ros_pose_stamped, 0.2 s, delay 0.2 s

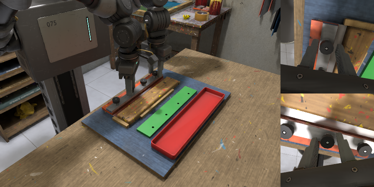R 404 60 62, 0 0 -100, 60 -80 0, 35. L 383 207 61, 0 0 -100, 99 11 0, 34. Camera 904 -339 507, -60 54 -59, 67 74 -2
right_pose: {position: {x: 0.4039, y: 0.0598, z: 0.0617}, orientation: {x: -0.949, y: -0.316, z: 0.000, w: 0.001}}
right_gripper: {position: 0.0346}
left_pose: {position: {x: 0.3828, y: 0.2073, z: 0.0612}, orientation: {x: 0.667, y: 0.745, z: 0.000, w: 0.001}}
left_gripper: {position: 0.0340}

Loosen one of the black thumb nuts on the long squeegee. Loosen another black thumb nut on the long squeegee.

right_pose: {position: {x: 0.4036, y: 0.0598, z: 0.0610}, orientation: {x: -0.986, y: 0.166, z: 0.000, w: 0.001}}
left_pose: {position: {x: 0.3828, y: 0.2078, z: 0.0607}, orientation: {x: 0.938, y: 0.346, z: -0.001, w: 0.001}}
